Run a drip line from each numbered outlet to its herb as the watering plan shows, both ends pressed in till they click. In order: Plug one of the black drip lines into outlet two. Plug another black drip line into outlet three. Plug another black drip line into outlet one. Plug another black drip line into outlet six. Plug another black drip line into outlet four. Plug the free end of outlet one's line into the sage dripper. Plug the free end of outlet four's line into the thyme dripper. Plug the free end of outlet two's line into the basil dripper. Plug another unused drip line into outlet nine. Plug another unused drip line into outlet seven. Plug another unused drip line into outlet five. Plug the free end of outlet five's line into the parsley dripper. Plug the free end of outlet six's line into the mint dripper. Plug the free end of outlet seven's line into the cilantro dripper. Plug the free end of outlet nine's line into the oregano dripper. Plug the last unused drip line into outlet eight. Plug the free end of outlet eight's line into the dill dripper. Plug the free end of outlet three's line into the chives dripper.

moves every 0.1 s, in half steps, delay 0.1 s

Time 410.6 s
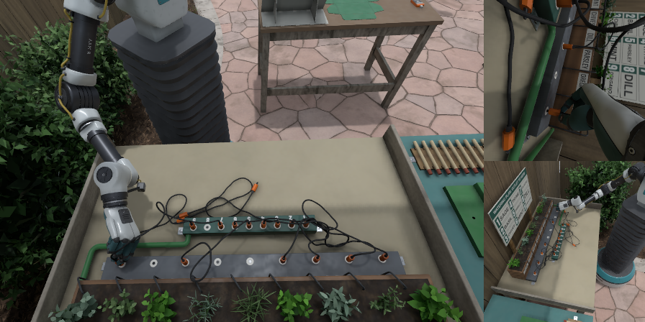C556 R409672291458556429584494446000t514543624i516561625m507544569r490540561l479540556e366628403

R495516505i501492498m500500497r500501497l500500498
R495518505t503506498i501493498l500501498
R493520503r500502499l500501499
R493524503m500500501r500501501
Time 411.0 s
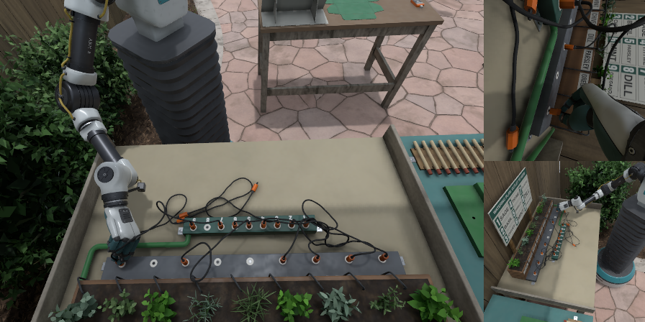C556 R409672292458556428584494446000t513544624i515562625m507544566r490541558l478540553e366629403

R493526505l501500501
R493524505
Rm500500501
hold
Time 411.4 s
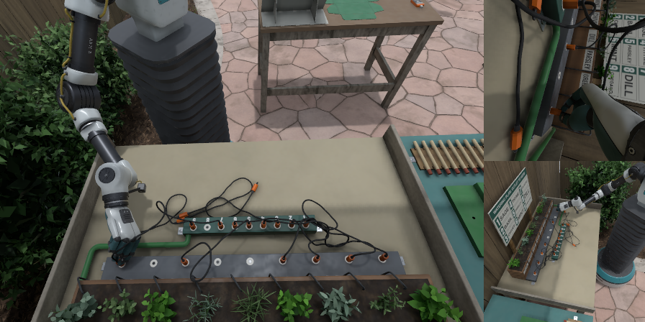C556 R408674292459556428584493447000t512544623i515563626m507544567r490542559l479541554e366629403

hold
R498512502t503503499i501492498m500500501r500499501l500500501
R500504502t503495501i501497499m500500502r500499503l500500502
R500500500t503485501i500502500r500499505
